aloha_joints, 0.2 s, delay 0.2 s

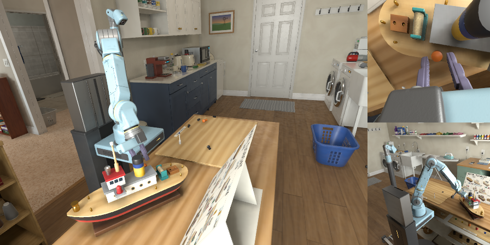R joints 47 19 1 126 51 19 -89, 415 -311 982, 47 -15 -87, -26 -96 2, 31. Torso joints 506. Base. Camera 840 -836 1390, -40 83 -39, 91 41 -6
[0.827, 0.325, 0.009, 2.192, 0.897, 0.340, -1.546, 0.43, 0.506, 0.000, 0.000, 0.000]

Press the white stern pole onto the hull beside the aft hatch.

[0.487, 0.196, -0.230, 2.223, 0.407, 0.487, -1.059, 0.43, 0.506, 0.000, 0.000, 0.000]
